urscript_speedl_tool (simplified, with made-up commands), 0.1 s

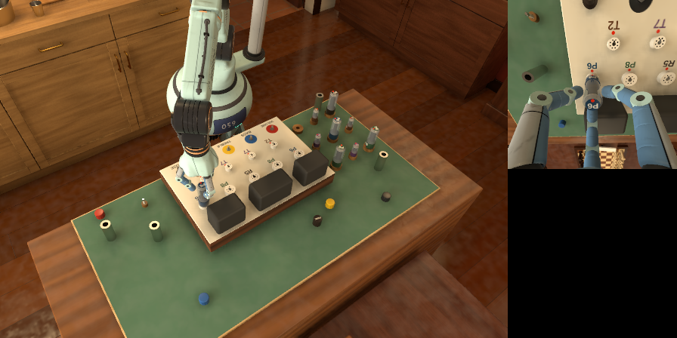R -116 844 642, 0 100 1, 100 0 5, 33, tips 0 -24 145, 21 13 146, -21 12 146. Base. Camera 999, 2 77 64, 100 -3 0

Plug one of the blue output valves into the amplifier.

speedl(in_tool([0.000, 0.010, -0.104, 0.00, 0.00, 0.00]), a=5)
rq_move(158)
set_thumb([0.000, 0.013, 0.010])
set_index([-0.011, -0.009, 0.010])
set_middle([0.013, 0.001, 0.010])
set_base([0.000, 0.000, 0.00])
